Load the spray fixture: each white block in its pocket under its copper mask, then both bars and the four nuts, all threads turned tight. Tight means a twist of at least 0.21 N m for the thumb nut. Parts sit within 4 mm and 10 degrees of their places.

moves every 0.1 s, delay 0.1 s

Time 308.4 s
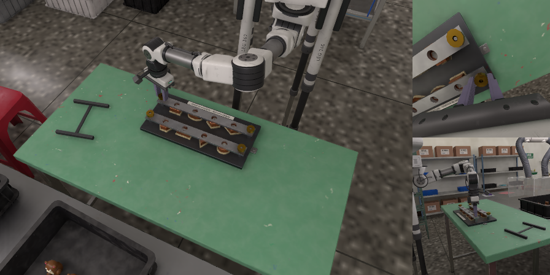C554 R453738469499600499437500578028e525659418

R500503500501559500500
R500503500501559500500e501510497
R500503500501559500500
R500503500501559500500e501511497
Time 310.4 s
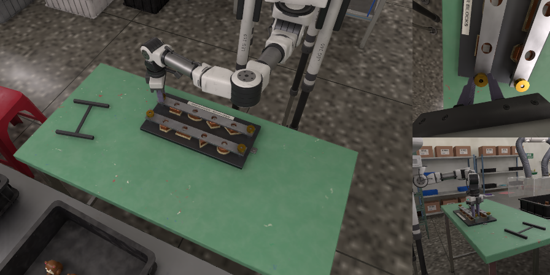C554 R452738469501600499486499401028e525672416

R500503501501516500500
hold
hold
hold
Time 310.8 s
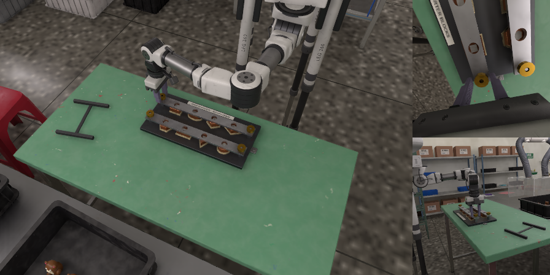C554 R452739469501600499455499411036e525673416

R500499499500496500500
R500500499500477499500e500499500
R500500499500456499500e499496501
R500500500500444500500
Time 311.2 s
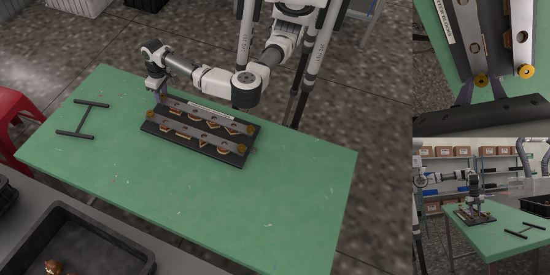C554 R452739469502600499474500404036e525672416

R500500500499441500500e501495500
R500500500500441500500
R500500500500441499500e501495500
R500500500500441499500
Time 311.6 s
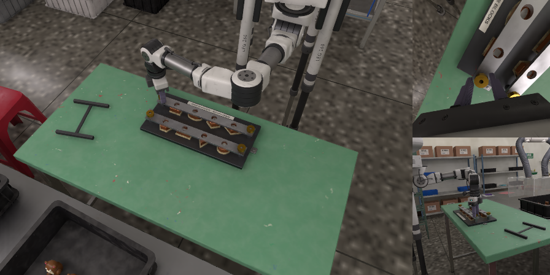C554 R452739469501600501543500410036e525671416

R500500499499441499500e501494500
R501500500499441500500
R501499500499441500500e502492500
R501500500499442500500
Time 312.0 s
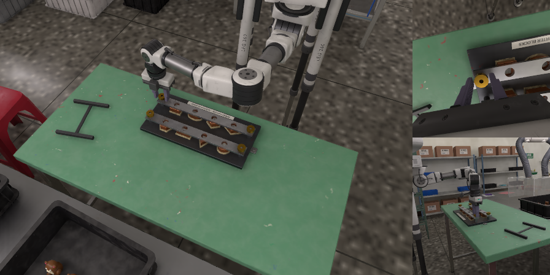C554 R453739468500600502598500480036e526669416

R500500500500442499500e501490501
R500500500500441499500
R500499500499441500500
R501500501499441500500e500493501
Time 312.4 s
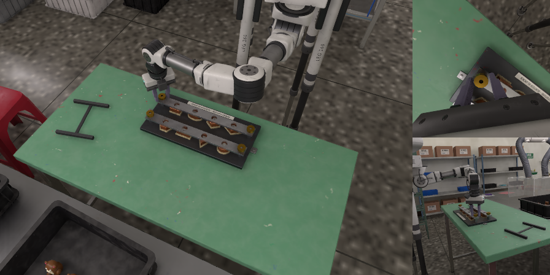C554 R453739468500600502587499550036e526666416

R500500500500441500500
R500500500500441499500e498491503
R500501500500441499500
R500500501499441500500e498488504
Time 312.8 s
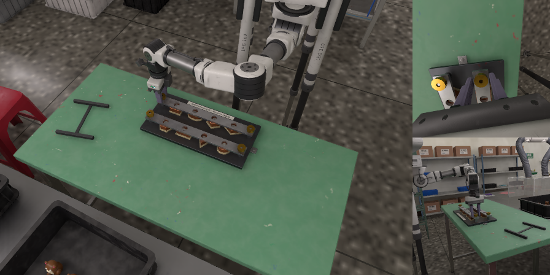C554 R453739468499600500513500599036e526663417

R500499500499441500500
R500499500499441499500e498488504
R500500500500441499500
R500500500500441500500e498489504
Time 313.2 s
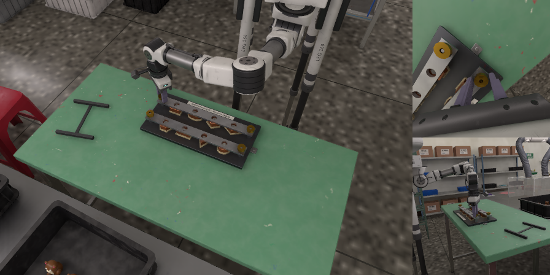C554 R453738469499600499436500577036e525659418

R500500500500441500500
R500500500499441500500e497489505
R499500500499441500500e497488506
R499500500500442500500
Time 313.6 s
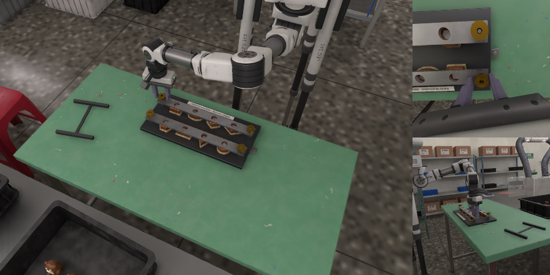C554 R453738469500600499401500515036e525656419

R500500499500445500500e498489505
R500500500500464500500
R500500500500485500500
hold
